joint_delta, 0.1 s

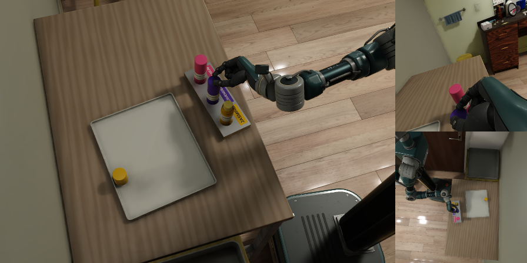R joints -18 23 -9 114 -43 -72 147, 437 -342 949, 82 -14 -56, -17 -99 0, 4, tips 18 33 124, 17 60 125, 6 44 74, -10 40 66, -22 39 60. Torso joints 861. Camera 614 297 1896, -9 -45 -89, -99 16 2

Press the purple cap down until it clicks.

R500494496478497511510501t496500500i499500500m500500500r500500499l500500500 T499
